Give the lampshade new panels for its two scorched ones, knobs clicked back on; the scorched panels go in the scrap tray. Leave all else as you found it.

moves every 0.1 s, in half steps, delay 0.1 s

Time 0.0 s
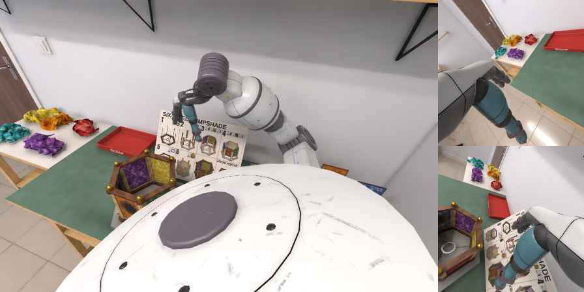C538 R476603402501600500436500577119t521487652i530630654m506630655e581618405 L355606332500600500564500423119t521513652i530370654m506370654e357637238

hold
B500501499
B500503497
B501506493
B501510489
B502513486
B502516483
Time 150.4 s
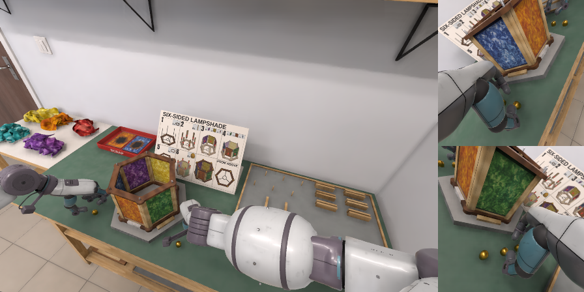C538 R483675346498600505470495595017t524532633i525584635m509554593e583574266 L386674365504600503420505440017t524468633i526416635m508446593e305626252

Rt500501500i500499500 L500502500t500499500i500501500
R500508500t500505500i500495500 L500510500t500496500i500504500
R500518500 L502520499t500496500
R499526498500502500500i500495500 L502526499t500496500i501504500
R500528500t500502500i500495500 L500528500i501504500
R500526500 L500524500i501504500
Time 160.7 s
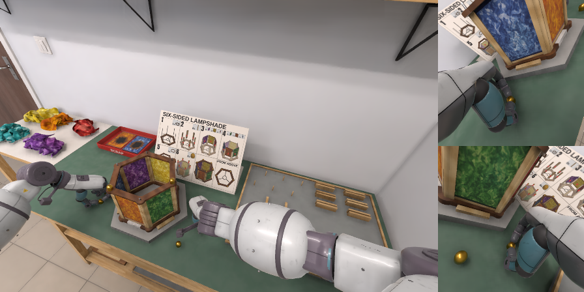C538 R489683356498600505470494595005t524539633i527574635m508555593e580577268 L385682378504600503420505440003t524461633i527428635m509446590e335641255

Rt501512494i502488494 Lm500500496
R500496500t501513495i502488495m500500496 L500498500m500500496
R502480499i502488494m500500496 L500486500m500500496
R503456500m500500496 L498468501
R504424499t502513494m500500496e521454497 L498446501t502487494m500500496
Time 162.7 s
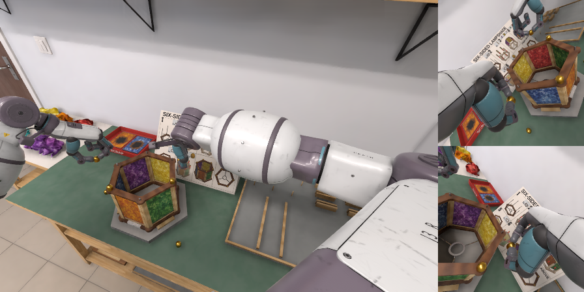C538 R469626387498600504471495595003t524540633i527573635m509555580e571557298 L401626383504600503420505440003t524460633i527428635m509445579e339634284

R468518546 L549508514
R486528520 L528514505
R495522504 L513510500
hold
hold
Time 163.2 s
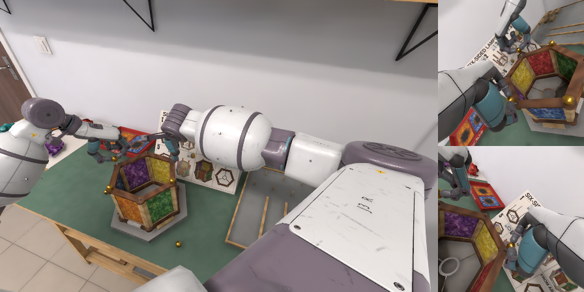C538 R463631395498600505471495595003t524540633i527573635m509555580e566560303 L411629386504600503420505440003t524460633i527428635m509445579e344634286

hold
hold
hold
L500502500
R499508498 L501510502
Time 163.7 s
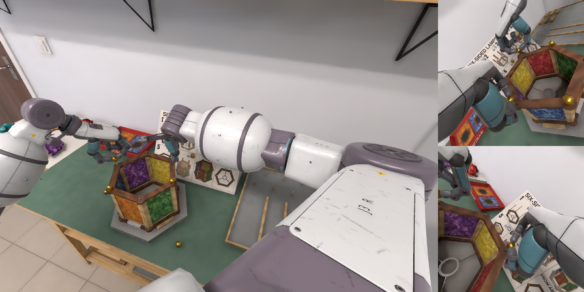C538 R463631395498600505471494595003t524540633i527573635m509555580e566560303 L411629386504600503420505440003t524460633i527428635m509445579e344635285

R495518497 L501518502
R496524498 L501522502
R498524501 L501522502
R500520503 L500516500
R500516503
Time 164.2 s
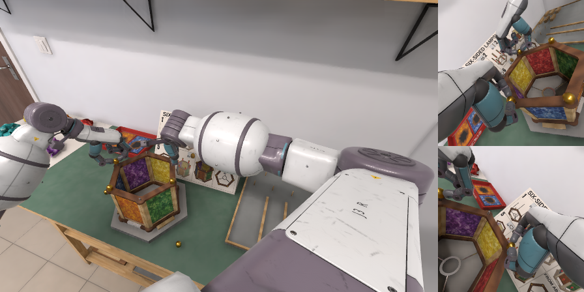C538 R462635395498600505471494595003t524540633i527573635m509555580e565563303 L411632386505600504420506440004t524460633i527428635m509445579e344635284

R500514503
L500512500
hold
L500510500
hold
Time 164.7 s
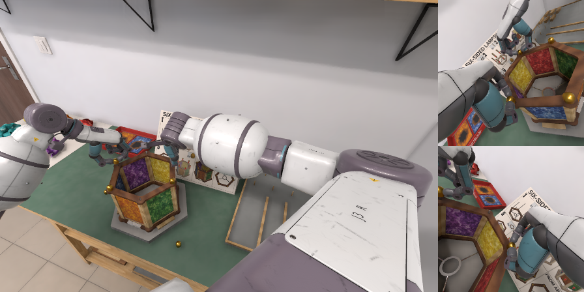C538 R462636395498600506471494595004t524540632i527573634m509555580e565564303 L411632386505600503420506440004t524460632i527428635m509445579e344635284

R501510502 L501508502
R501508502
hold
Lt503487495
hold
hold
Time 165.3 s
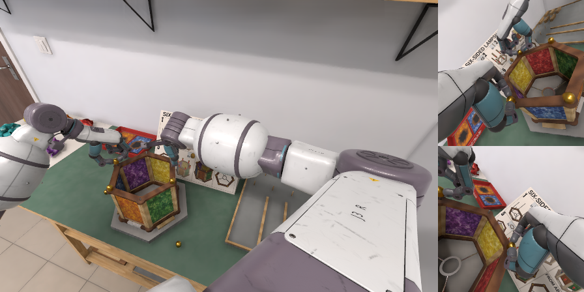C538 R462636395498600506471494595004t524540632i527573634m509555580e565564303 L411632386505600503420506440004t524460633i527428635m509445579e344635284

hold
hold
Rt503514495m500501499 L502506499
hold
L500504500
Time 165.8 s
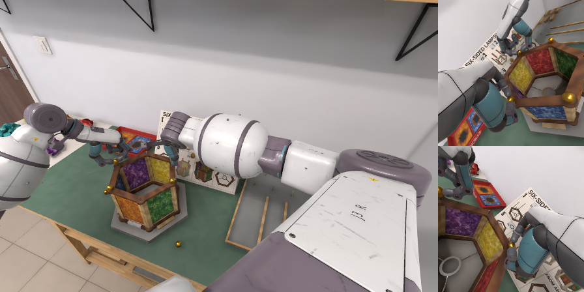C538 R462636395498600506471494595004t524540632i527573634m509556579e565564303 L411632386504600503420506440004t524460633i527428635m509445579e344635284

L497498503
L500498503
L500504503501500502500
L501510502
L500514500503500500500
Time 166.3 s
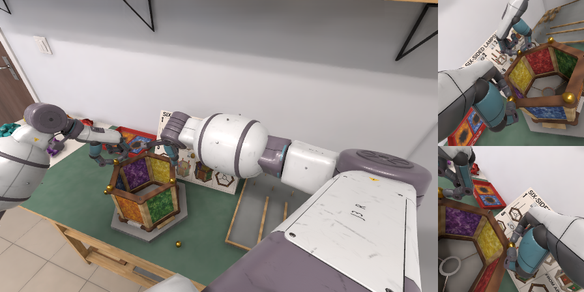C538 R462636395498600506471494595004t524540633i527573634m509556579e565564303 L411632386504600504420506440003t525460633i527428635m509445579e344635284

L500514500
L500512503501498502500
L500510503
L501514502501500502500
L501514502
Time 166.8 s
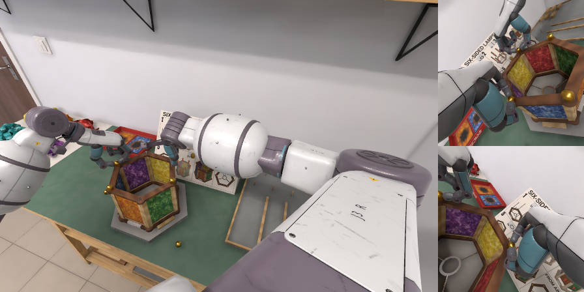C538 R462636395498600506471494595004t524540633i527573634m509556579e565563303 L411634386503600506421506439004t525460633i527428635m509445579e344636282

L501514502501500502500
hold
L500514500501500502500
L501514502500500503500
L501514502500500503500
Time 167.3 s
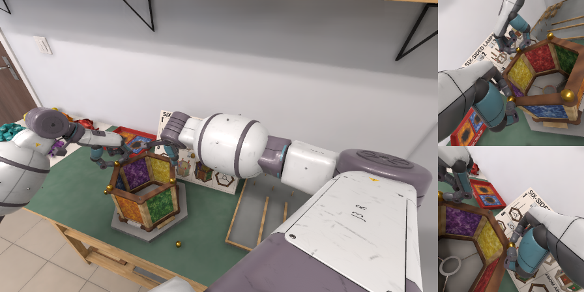C538 R462636395498600506471494595004t524540633i527573634m509556579e565564303 L411635386502600508421506439004t525460633i527428635m509445579e344636281

L500512503
R500502503 L500502503
hold
hold
hold
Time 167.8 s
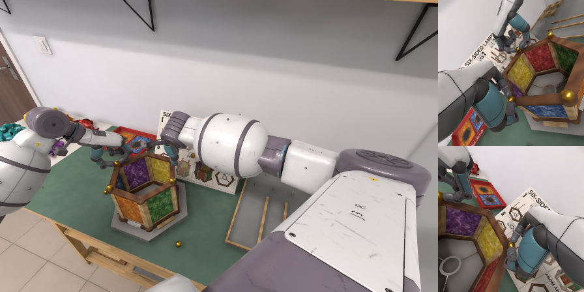C538 R462636395498600505471494595004t524540633i527573635m509556579e565564303 L411635386501600507421505439004t525461633i527428635m509445579e344636282

hold
R501506502t502510496i502491496 L501506502t501490496i502509495
R501508502t501503499i501497499 L501508502t500497499i500503499
Rt500499500i500501500 Lt500501500i500499500
hold
Rt500499500 Lt500501500i500499500
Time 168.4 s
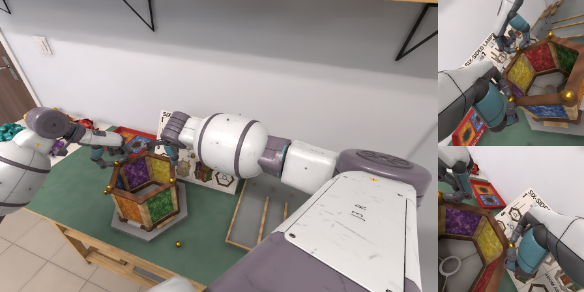C538 R462636395498600506471494595005t524539633i527574635m509556579e565564303 L411635386501600508421506439006t525462633i527427635m509445579e344636282

Rt500499500i500501500 Lt500501500i500499500
Rt500497500i499504500 Lt500503500i499497500
R500500500t500493500i499510500m500499505 L500500500t500507502i499490500m500501505
R500480500t500491501i498510500m500500507 L500490500t500509500i499488500m500500507
R500458497t500495500i499507500m500500507 L498476501t500506500i499492500m500500507
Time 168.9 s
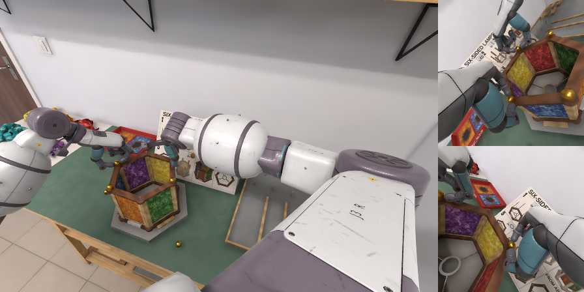C538 R462636395498600505471494595014t524533633i526581635m509555581e565563303 L411635386501600507421505439014t525468634i526420635m509445581e344636282

R502450487t500499500m500500507 L494466502t499501499m500500508
R507458468m500499506 L486464502499500498500t500497500m500500507
R513476436t500501500m500499506e534482466 L467476505t500497500m500500505
R522492409e544488446 L447488509496500498500t500498500m500500503
R525500397e547494435 L433496511496500498500
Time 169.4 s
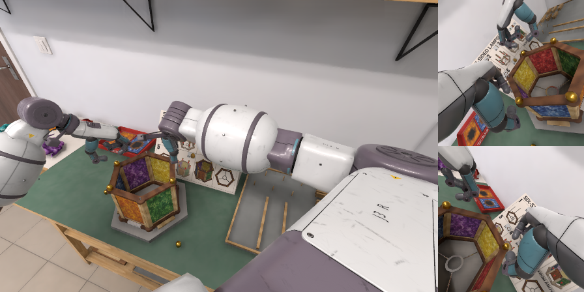C538 R465625385498600506471494595019t524531633i525585635m509555592e572558295 L406627388502600507421506439019t524469633i525415635m509445592e340633285

R525500391e546494431 L425500514496500498500
R525500391e545492430 L427514513496502498500
R525502391e542492427 L432532513496502498500
R525506391e539492426 L450552509
R525512394497500500500e535492425 L466566506
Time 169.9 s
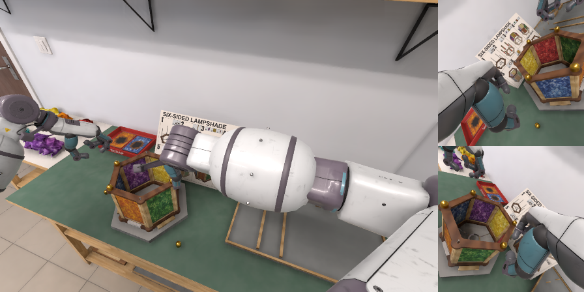C538 R472625356498600506471493595018t524531633i525585635m508555593e585556276 L387631391504600504420506440018t524469633i525415635m509445593e331632282

R523538404e528502431 L484578500
R519560421 L497580500500500500500
R511590448 L504584499
R502604477 L506580500
R497612497e483548504 L504580499
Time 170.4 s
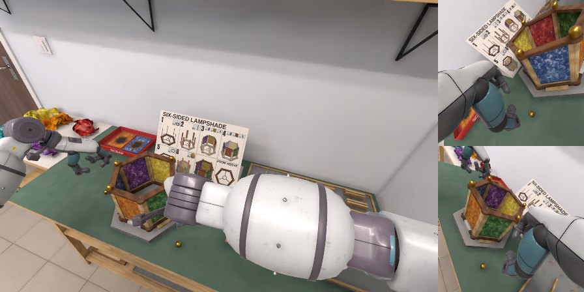C538 R477640336498600505471494595018t524531633i525585635m508555593e588563263 L385652391505600503420505440018t524469633i525415635m509445593e333635274

R494612502e478548511 L503582497
R494610505e477552510 L504574499
R495604504e475552508 L505566496
R497584503e481542506 L502552496
R498554501 L500532500
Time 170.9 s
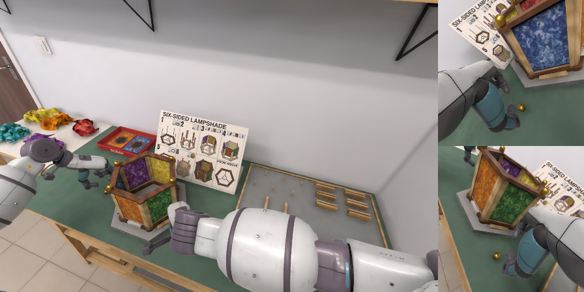C538 R475669336499600504470495595018t524531633i525585635m508555593e582575265 L386672390505600503420505440018t524469633i525415635m509445593e336638269

R500526500 L500514500
R500510500
hold
hold
hold
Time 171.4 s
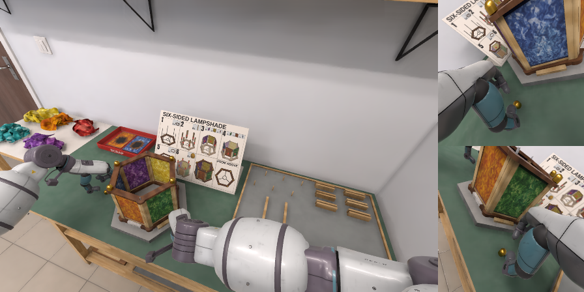C538 R475674337498600505471495595018t524531633i525585635m508555593e581577265 L386674390504600503420505440018t524469633i525415635m509445593e336638268

R497510497t500503500i500497500 L502510499t500498500i501503500
R495522494t500505500i500496500 L503520497t500496500i501505500
R495530494i500496500 L502526496498498501500
R497532497i500496500 L502526499t500497500i500505500
R498528501i500496500 L502524499500500500500t500498500i500505500
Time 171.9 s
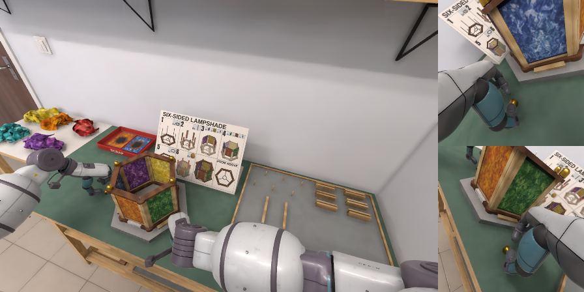C538 R474680336499600505471495595012t524535633i526581635m509555593e580581265 L386679390504600503421505439012t524465633i526420635m509445593e337639267

R498524501t500501500i500496500 L500520500i500505500
R500514500t500499500i501495500 L500510500t500498500i501505500
Rt500497500i500495500 Lt500497500i501505500
Ri500495500 L499500498t500497500i501505500
Ri500495500 Lt500499499i500502499
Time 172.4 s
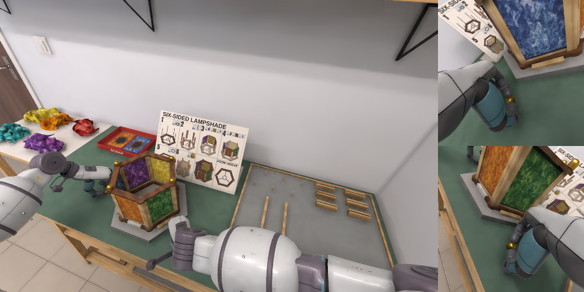C538 R474683336499600505471495595010t524534633i527574635m509555593e579582265 L386682390504600503420505440006t524462634i527427636m509445593e337639267

Ri500495500 Lt501494497i501506497m500500497
Ri501495500 Lt501489495i502510494m500501496
Ri501495500 Lt501487494i502511493
Rt501505499i501497498m500500499 Lt501486495i502513494m500500496
Rt501511496i501493495m500499496 Lm500500496
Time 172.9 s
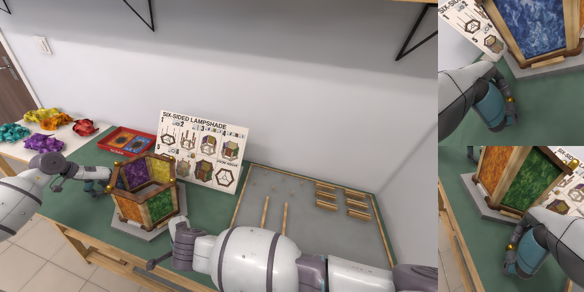C538 R474683336499600505471495595007t524533633i528568636m509555593e579582265 L386682390504600503420505440003t524461633i527428635m509446589e337639267

R500498500t501515495i502490493 L500496500m500500496
R500484500t501512495i502489493m500500496 L500480500t502486494i503513493m500500496
R502464499t501514495i503486493m500500496e510478502 L498458501
R503438497m500500496e517464501 L497428503m500500496
R503420495m500500496e520458499 L494408502
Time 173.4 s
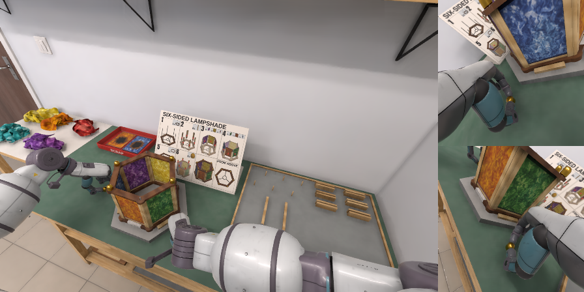C538 R475675336498600505471494595004t523537634i533568636m509554586e581578265 L386673390504600503421505440003t524460633i529428636m509446583e336638268

R503410495e520456496 L494398502m500499497
R503408497t504514493m500500496e520456496 L494394502
R503406497e520454496 L495394504
R502408496t505514494i496487492m500500496e519456497 L498396504
R503406497e516456497 L509396508
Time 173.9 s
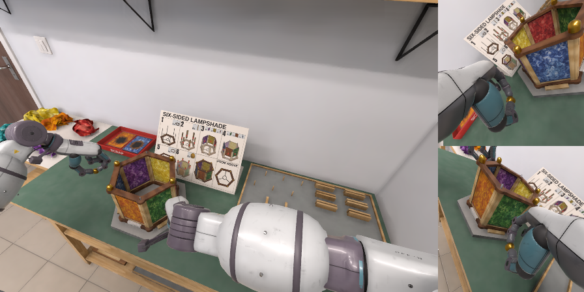C538 R475650334498600506471494595003t522537634i534568636m509554581e587566263 L384645391504600503420505440003t524460633i529428636m509445580e331634276

R497408500t506514493m500501498e511460504 L525402510
R484410509e501470520 L553422518m500499499
R466420516e488484545 L579448524
R445442529t505514493i495486491m500501500e471504573 L594474530
R429466537e455522592 L600492530
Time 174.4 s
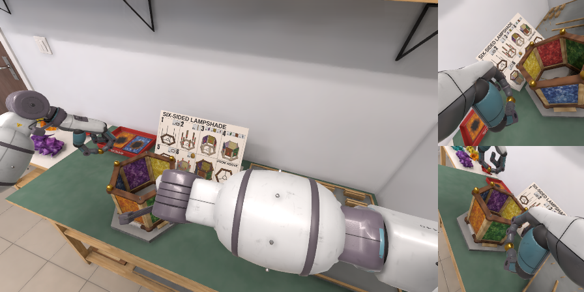C538 R468628337498600505471494595004t523537634i534568636m509555579e586560271 L400627396504600503420505440004t524460633i529428636m509444579e340630292

R417484542t505513494i496487492e442532601 L601500532
R416494543e436534595 L601502529
R426504537i502487493e439532579 L599502526
R441510530t502514494e447526559 L592502524
R463520516 L568510518
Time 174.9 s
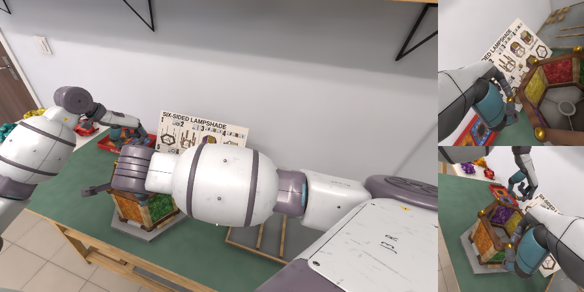C538 R448628347499600504471495596005t527537634i528569636m509556579e570568294 L427627404504600502420504440004t524460633i529428636m509444579e357628303

R485524507 L540514510e509496508
R496518501 L515516503t503487494e490498501
hold
L498498501
hold
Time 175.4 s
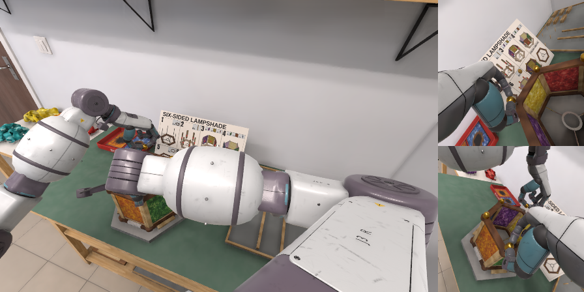C538 R446631348499600505471495595005t527537634i529569636m509556579e568571295 L432629405504600503420505440004t525460633i529428636m509444579e358627304

hold
hold
R500500500
R504502502 L502504499
R507504505 L503506497
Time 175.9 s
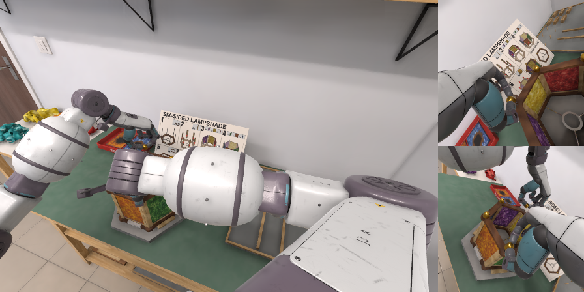C538 R447631349498600505471495595005t527537634i529569636m509556579e568571295 L432629405504600503420505440004t525460633i529428636m509444579e358628304

R505508503 L503510497
R501512502 L502512499
R501520502 L500518500
R498524501 L500522500
R500522500 L500518500
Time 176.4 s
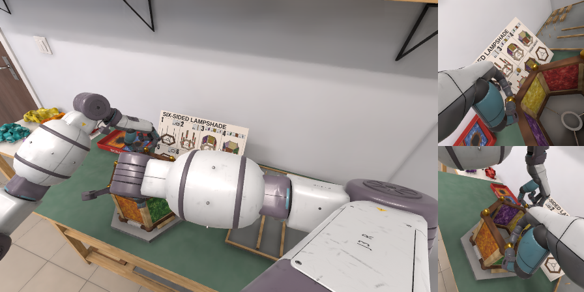C538 R447635349498600505471495595005t528537634i529569636m509556579e568573294 L433633405504600503420505440004t525460633i529428636m509444579e359629302

R501512502 L501510502
R501510502 L501506502
L500508500
L501508502
L501508502t503487495
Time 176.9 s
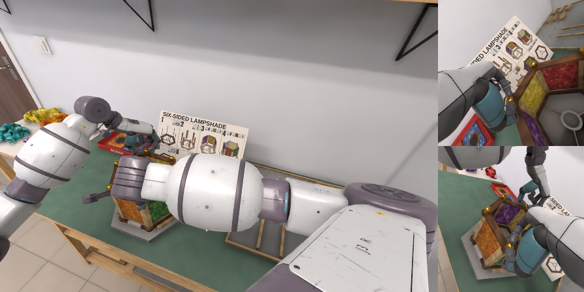C538 R447636349498600505471495595005t527537633i529569636m509556579e568573293 L433635405504600503420505440004t525461633i529428635m509444579e359629301

L501510502500500500500
Rt500514494i501486492
hold
R503510503 L501508502
hold
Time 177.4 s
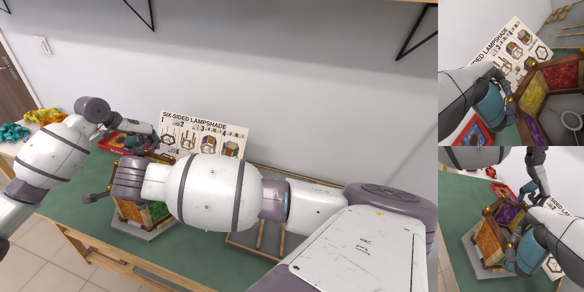C538 R447636349498600505471495595005t527537633i527569635m509556579e568573293 L433635405505600503421506440004t525461633i529428635m509444579e359629301

hold
R503508503t500507498i501493497 L501506502t502493498i500507497
R503506503t499500500i500499500 L500504503t500500499i500501500
R503504503t500499500i500501500 Lt500501500i500499500
Rt500499500
Rt500499500 Lt500501500i500499500
Rt500499500i500501500 L500500500i500499500
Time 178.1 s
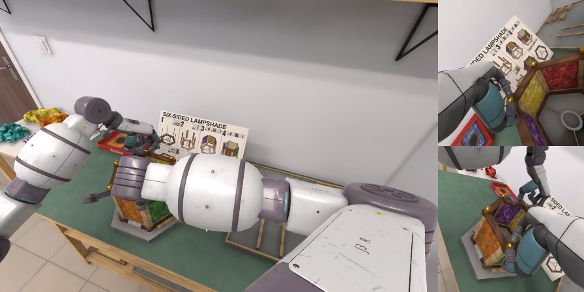C538 R447636349498600505471495595007t527535633i527570636m509556579e568573293 L433635405504600503420505440007t525463633i529427635m509444579e358629301

Rt500495500i499505499m500500501 Lt500505500i500495500m500500501
Rt498492500i498513499m500499506 L500498500t500508500i498488500m500501506
R500490500t498489500i498515500m500498509 L500480500t499510500i497486500m500500507
R500474500t497490502i498514500m500498509 L496458498t499510502i497487500m500500507
R504458499t496491509i498511501m500500507 L480446486t499508505i498491501m500500507
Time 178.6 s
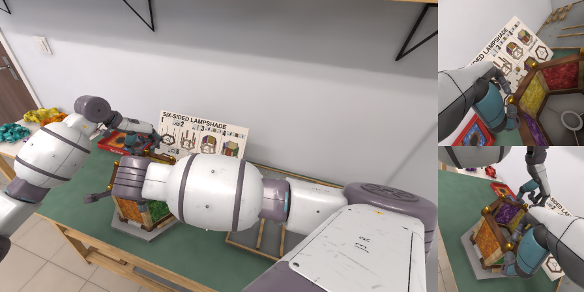C538 R447635349498600505471495595023t525525633i525584635m509554586e568572294 L433632405504600503420505440023t525472633i526414635m509444585e358628303

R510452494t497496507i499507501m500501505 L460450469t499504503m500501506
R528454486t497499503 L437462451t500501500i499498501m500501505
R548460482t500502498m500500502e541458465 L421472439t500499498i499499500
R561468479t502502496e551454448 L413478433
R567472477t502502496e551456437 L411478431
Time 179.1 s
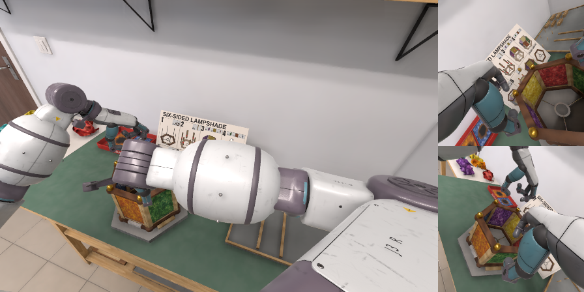C538 R455623347498600505471494595033t522520639i524593636m509554592e577563286 L418620394504600504421506440030t524477635i524407636m509446592e346630295

R571474475t502502496e549456428 L413478433
R570476477 L413482433
R564476479 L414480434
R557480480 L417482437
R544486486 L434486451
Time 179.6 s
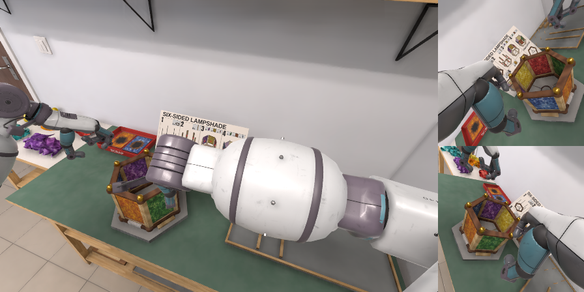C538 R473615341498600505471494595030t524523635i524593636m509554593e589552267 L395614375505600504421506440030t524477635i524407636m509446593e329631280

R526492491 L454490465
R513496497 L477496486
hold
L498502501
hold
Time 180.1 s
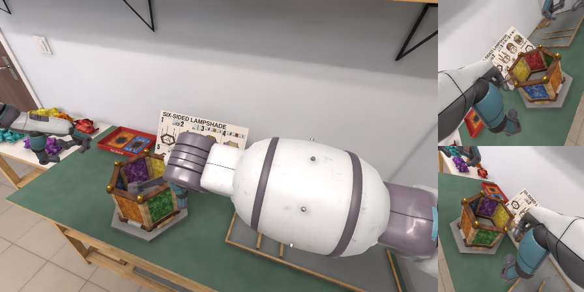C538 R478614339498600505471495595030t524523635i524593636m509554593e591550262 L387612369504600503420506440030t524477635i524407636m509446593e324631276

hold
hold
hold
hold
hold
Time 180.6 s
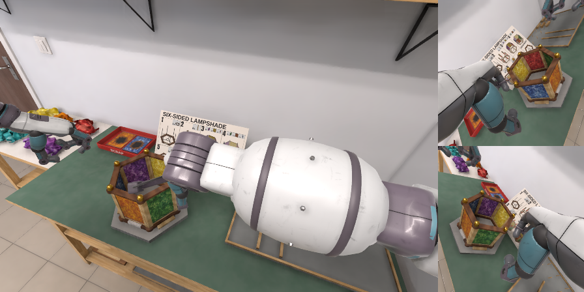C538 R478614339498600505471495595030t524523635i524593636m509554593e591550262 L386612369504600503420505440030t524477635i524407636m509446593e324631277

hold
hold
hold
hold
hold
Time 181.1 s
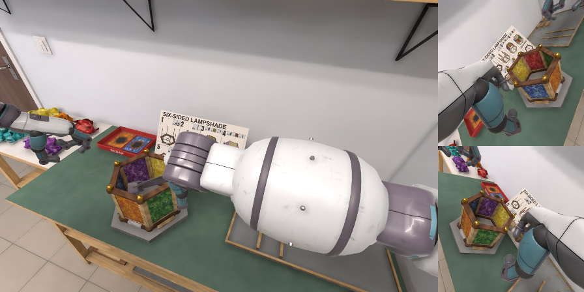C538 R478614339498600505471495595030t524523635i524593636m509554593e591550262 L386612369504600503421505440030t524477635i524407636m509446593e324631277

hold
hold
